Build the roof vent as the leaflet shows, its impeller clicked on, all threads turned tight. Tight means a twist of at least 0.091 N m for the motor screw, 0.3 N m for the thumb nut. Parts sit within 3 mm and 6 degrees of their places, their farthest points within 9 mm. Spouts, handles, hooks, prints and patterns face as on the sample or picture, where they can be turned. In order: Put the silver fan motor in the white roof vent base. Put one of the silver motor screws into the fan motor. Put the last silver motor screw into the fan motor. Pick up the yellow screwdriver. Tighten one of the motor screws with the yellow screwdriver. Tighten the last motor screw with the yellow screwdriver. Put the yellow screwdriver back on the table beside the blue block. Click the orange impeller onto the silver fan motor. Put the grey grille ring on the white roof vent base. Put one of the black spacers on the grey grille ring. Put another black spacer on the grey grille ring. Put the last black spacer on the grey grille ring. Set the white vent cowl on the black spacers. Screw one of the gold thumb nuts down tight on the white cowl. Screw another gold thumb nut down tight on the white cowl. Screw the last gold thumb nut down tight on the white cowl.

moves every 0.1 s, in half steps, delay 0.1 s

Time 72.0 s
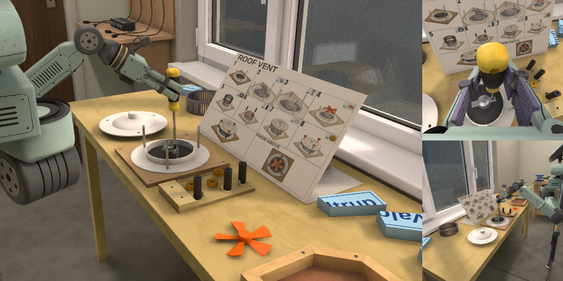C524 R474587529577559523527501404037e360605481

R504508499486500540500
R502508499486500540500
R502508499486500540500
R502508499486500542500
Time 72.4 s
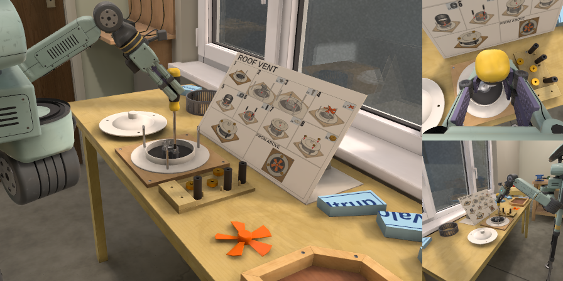C524 R474587529558580517527501404036e366585487

R502508499486500542500
R502508499488498540500
R502508499488498540500
R502508499486500542500
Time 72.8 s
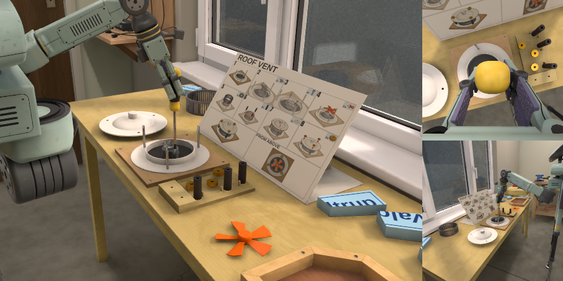C524 R474587529532594509527500404036e377569493

R501510502488500542500
R501510502490500539500
R501512502490500535500
R500512500494500521500
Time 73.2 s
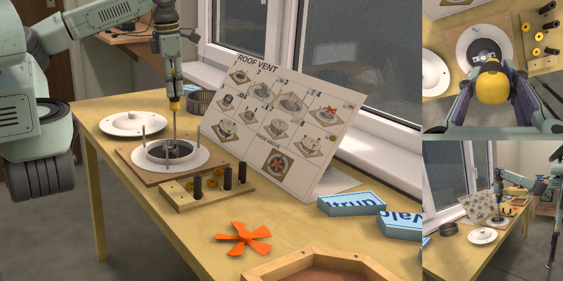C524 R475586529505600502527500404036e391557496

R500512500
hold
R501510502499500503500
hold
